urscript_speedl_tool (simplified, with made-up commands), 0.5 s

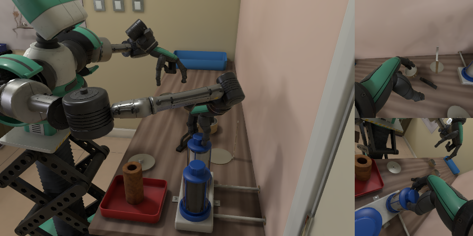R 68 454 699, 1 100 0, -46 0 89, 34, tips 15 22 124, 24 71 125, 6 72 125, -10 43 56, -22 42 50. L -21 384 983, 11 94 -32, -94 0 -34, 84, tips 15 3 124, 23 -96 126, 7 -96 126, -10 -40 66, -21 -39 59. Base. Camera 656, 0 48 88, 100 0 0

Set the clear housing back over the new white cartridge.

right: speedl(in_tool([-0.002, -0.001, 0.005, 0.01, 0.02, 1.22]), a=5)
right: rq_move(204)
right: set_thumb([0.000, -0.005, 0.002])
right: set_index([0.000, 0.004, 0.002])
right: set_middle([-0.002, 0.004, 0.002])
right: set_ring([0.000, 0.000, 0.000])
right: set_little([0.000, 0.000, 0.000])
left: speedl(in_tool([0.000, 0.000, 0.000, 0.00, 0.00, 0.00]), a=5)
left: rq_move(30)
left: set_thumb([0.000, 0.000, 0.000])
left: set_index([0.000, 0.000, 0.000])
left: set_middle([0.000, 0.000, 0.000])
left: set_ring([0.000, 0.000, 0.000])
left: set_little([0.000, 0.000, 0.000])
set_base([0.000, 0.000, 0.000])
